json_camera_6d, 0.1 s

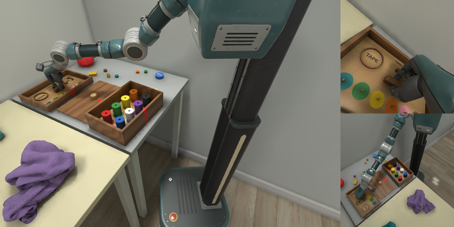R -560 -133 899, -3 74 67, -92 -29 28, 5, tips 15 32 124, 16 60 126, 6 43 74, -10 40 66, -21 39 60. Base. Camera 550, 3 -74 -67
{"arm": {"position": [-0.560, -0.133, 0.899], "rotation": [-0.401, 0.609, -0.684, -0.916, -0.290, 0.279], "gripper": 0.005, "thumb": [0.015, 0.032, 0.124], "index": [0.016, 0.060, 0.126], "middle": [0.006, 0.043, 0.074], "ring": [-0.010, 0.040, 0.066], "little": [-0.021, 0.039, 0.060]}, "base": [0.000, 0.000, 0.000]}

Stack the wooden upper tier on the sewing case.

{"arm": {"position": [-0.560, -0.132, 0.900], "rotation": [-0.402, 0.609, -0.684, -0.915, -0.290, 0.279], "gripper": 0.000, "thumb": [0.015, 0.034, 0.123], "index": [0.016, 0.056, 0.124], "middle": [0.006, 0.043, 0.074], "ring": [-0.010, 0.040, 0.067], "little": [-0.021, 0.039, 0.060]}, "base": [0.000, 0.000, 0.000]}
